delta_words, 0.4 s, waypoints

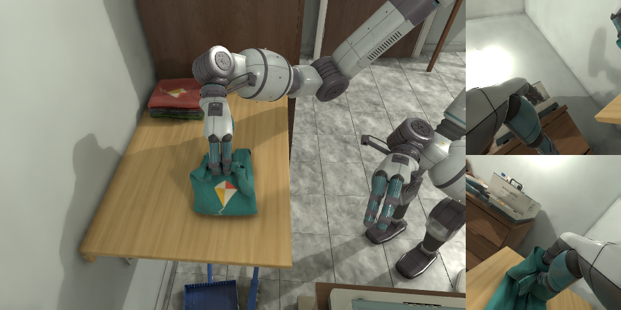R -64 572 508, -2 94 -33, -3 -33 -94, 0, tips 22 50 151, 30 70 154, 6 68 153. L 265 610 366, -40 61 -68, 31 79 53, 114, tips 22 10 153, 30 -125 155, 6 -126 154. Base. Camera 1491, -5 72 69, 100 7 0

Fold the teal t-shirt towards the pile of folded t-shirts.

R right 2 down 26 away 45 tipnear 7t502522491i499484493m501495498 L right 0 tipaway 0 open 1t500500500m500500500 B500500500
